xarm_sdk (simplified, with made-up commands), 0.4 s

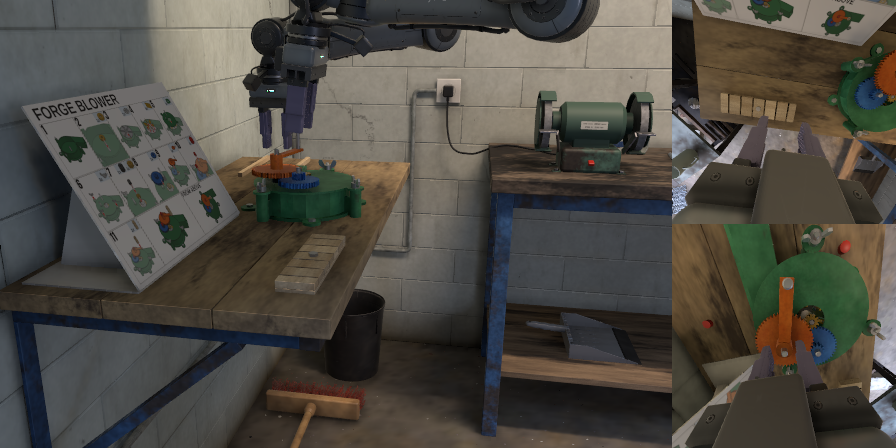R 405 4 992, 1 -5 -100, -100 -8 0, 33. L 261 243 1070, 13 1 -99, 9 -100 0, 44. Base. Camera -130 1231 1217, 30 -91 -29, -95 -32 0
right.set_servo_cartesian([405.4, 3.6, 992.5, -179.8, -3.0, -85.3])
right.set_gripper_position(301)
left.set_servo_cartesian([261.3, 243.2, 1069.9, 179.8, -7.3, 5.1])
left.set_gripper_position(399)
base.move(0.0, 0.0, 0.0)

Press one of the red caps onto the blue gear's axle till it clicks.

right.set_servo_cartesian([367.7, -39.4, 1027.2, -179.6, -2.0, -71.3])
left.set_servo_cartesian([261.1, 243.0, 1069.9, 179.8, -7.2, 5.1])
